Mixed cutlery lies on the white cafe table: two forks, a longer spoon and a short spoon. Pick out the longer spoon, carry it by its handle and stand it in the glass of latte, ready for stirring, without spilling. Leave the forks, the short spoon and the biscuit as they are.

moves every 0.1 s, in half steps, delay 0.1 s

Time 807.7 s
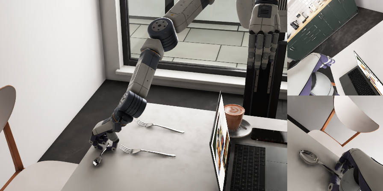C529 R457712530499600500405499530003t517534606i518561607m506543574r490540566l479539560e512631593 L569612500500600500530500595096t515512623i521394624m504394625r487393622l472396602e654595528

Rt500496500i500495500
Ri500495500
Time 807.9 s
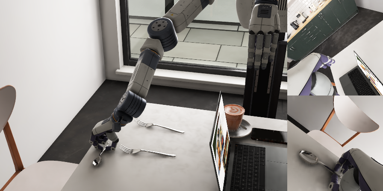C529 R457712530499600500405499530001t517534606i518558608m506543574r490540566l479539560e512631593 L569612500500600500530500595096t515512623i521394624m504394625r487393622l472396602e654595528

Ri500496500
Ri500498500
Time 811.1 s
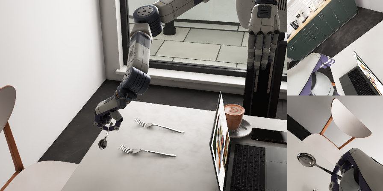C529 R465689532501600503402500522000t518535606i519551607m507543568r490541561l478540556e496619607 L569612500500600500530500595096t515512623i521394624m504394625r487393622l472396602e654595528

R594438524526466498500
R601444526529464498500
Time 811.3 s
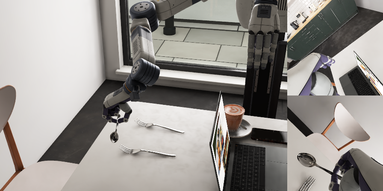C529 R471684534501600508401500513000t518535606i519551607m507543568r490541561l478540556e495618608 L569612500500600500530500595096t515512623i521394624m504394625r487393622l472396602e654595528

R601450526530462500500
R598456526531462501500
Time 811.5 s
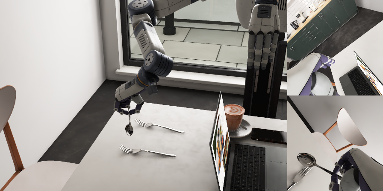C529 R481678537500598518400500501000t518535606i519551607m507543568r490541561l478540556e494615610 L569612500500600500530500595096t515512623i521394624m504394625r487393622l472396602e654595528

R598458523530462502500e503460475
R601464523531462504500e508440461
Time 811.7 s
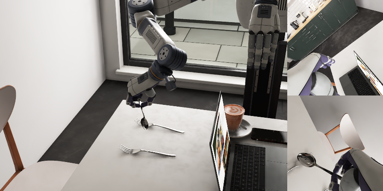C529 R491673540496596528401499487000t518535606i519551607m507543568r490541561l478540556e494614609 L569612500500600500530500595096t515512623i521394624m504394625r487393622l472396602e654595528

R600466524530462507500e517434449
R600470524530462510500e526436442
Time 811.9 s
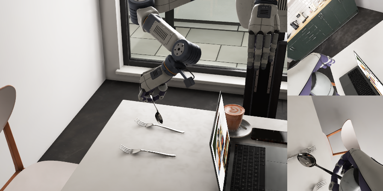C529 R501670543490593536403500474000t518535606i519551607m507543568r490541561l478540556e494608606 L569612500500600500530500595096t515512623i521394624m504394625r487393622l472396602e654595528

R598474523529462511500e534436439
R600476524528462514500e548432428 Le502500499
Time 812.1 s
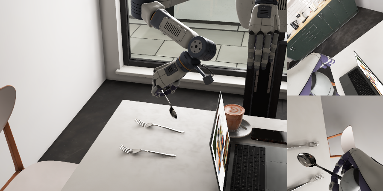C529 R511666546481588544408500461000t518535606i519551607m507543568r490541561l478540556e496601600 L569612500500600500530500595096t515512623i521394624m504394625r487393622l472396602e654595528

R601478526527464515500e565428420
R604482526526464518500e578430417
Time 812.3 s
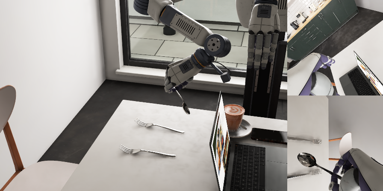C529 R520664549471582549414500449000t518535606i519551607m507543568r490541561l478540556e501595593 L569612500500600500530500595096t515512623i521394624m504394625r487393622l472396602e654595528

R605484525525464519500e598432414
R606492527523462520500e615438417
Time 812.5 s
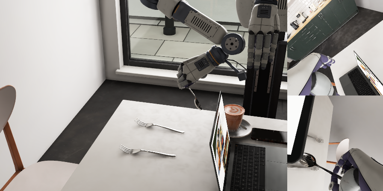C529 R530661552459576551422500438000t518535606i519551607m507543568r490541561l478540556e508587585 L569612500500600500530500595096t515512623i521394624m504394625r487393622l472396602e654595528

R604494526520464520500e624456425
R595500525516468518500e612488439
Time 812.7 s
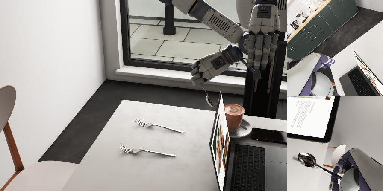C529 R540660554447568551431499428000t518535606i519551607m507543568r490541561l478540556e520581576 L569613500500600500530500595096t515512623i521394624m504394625r487393622l472396602e654595528

R583506522511476514500e596500454
R561510516506484508500e580496469
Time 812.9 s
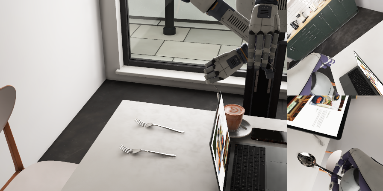C529 R550660557436561547440499420000t518535606i519551607m507543568r490541561l478540556e532579569 L569612500500600500530500595096t515512623i521394624m504394625r487393622l472396602e654595528

R539510511e557496482
R519506505502498499500
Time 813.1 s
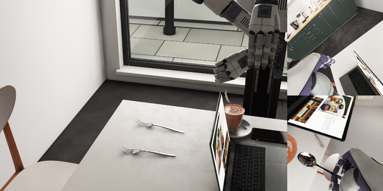C529 R557660559431557544445499416000t518535606i519551607m507543568r490541561l478540556e541579566 L569612500500600500530500595096t515512623i521394624m504394625r487393622l472396602e654595528

R507502502502500499500
hold
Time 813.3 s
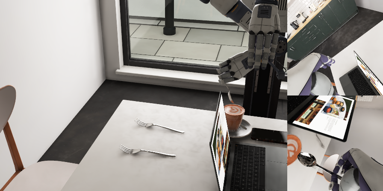C529 R559661560431557544446500416000t518535606i519551607m507543568r490541561l478540556e544578565 L569612500500600500530500595096t515512623i521394624m504394625r487393622l472396602e654595528

hold
hold
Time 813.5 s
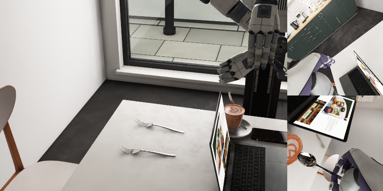C529 R559661560431557544446500416000t518535606i519551607m507543568r490541561l478540556e544579565 L569612500500600500530500595096t515512623i521394624m504394625r487393622l472396602e654595528

R499506498499500498500
R497512500498500497500
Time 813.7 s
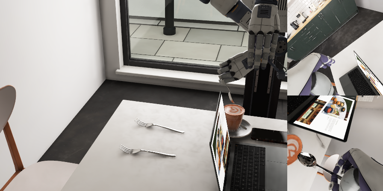C529 R559661559431557544446500416000t518535606i519551607m507543568r490541561l478540556e544579565 L569612500500600500530500595096t515512623i521394624m504394625r487393622l472396602e654595528

R496518501496500495500
R496518501496500495500
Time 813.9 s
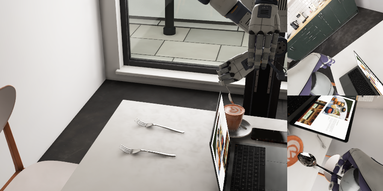C529 R559663559432558544446500416000t518535606i519551607m507543568r490541561l478540556e544579565 L569612500500600500530500595096t515512623i521394624m504394625r487393622l472396602e654595528

R496518501
R497516500499500498500
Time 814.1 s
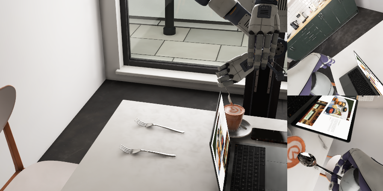C529 R559665559432560543446500416000t518535606i519551607m507543568r490541561l478540556e543580565 L569612500500600500530500595096t515512623i521394624m504394625r487393622l472396602e654595528

R500516497
R503518498
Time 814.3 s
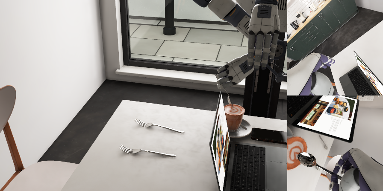C529 R559667559433560543446500416000t518535606i519551607m507543568r490541561l478540556e543582565 L569612500500600500530500595096t515512623i521394624m504394625r487393622l472396602e654595528

R503518498
R503516498t500505498i500498500
